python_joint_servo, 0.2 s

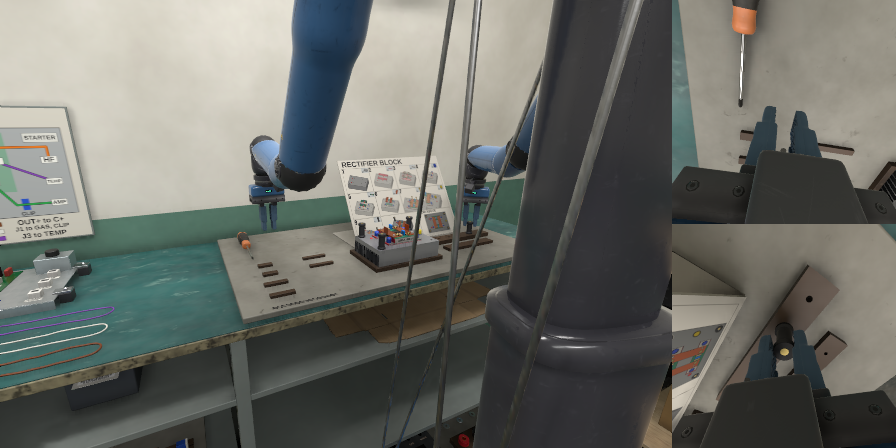R joints 12 34 55 0 -89 18, 618 -330 69, 0 0 -100, -50 -87 0, 21. L joints 15 28 72 0 -100 0, 582 350 106, 0 0 -100, 26 -96 0, 18. Torso joints 832. Base. Camera -381 306 386, 95 -16 -28, -17 -99 -1
right.servo_j([0.209, 0.593, 0.958, -0.001, -1.551, 0.315])
right.gripper.move(0.021)
left.servo_j([0.260, 0.482, 1.260, -0.003, -1.745, 0.005])
left.gripper.move(0.018)
torso.move(0.832)
base.move(0.000, 0.000, 0.000)

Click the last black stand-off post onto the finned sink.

right.gripper.move(0.010)
